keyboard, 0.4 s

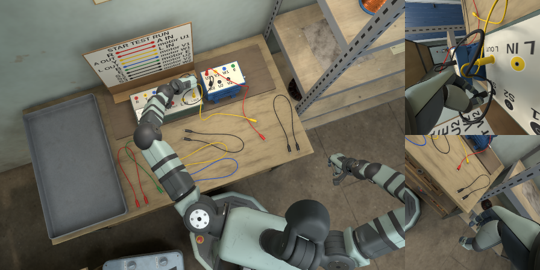R 525 1296 173, 8 94 -32, -26 33 91, 17, tips 13 19 104, 12 60 105, 6 36 62, -8 34 55. L -61 1313 579, -4 71 70, -100 0 -6, 2, tips 14 -28 104, 13 -48 105, 5 -38 53, -9 -36 47. Base. Camera 2268, 0 97 24, 100 0 0

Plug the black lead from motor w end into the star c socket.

L> f6 x2
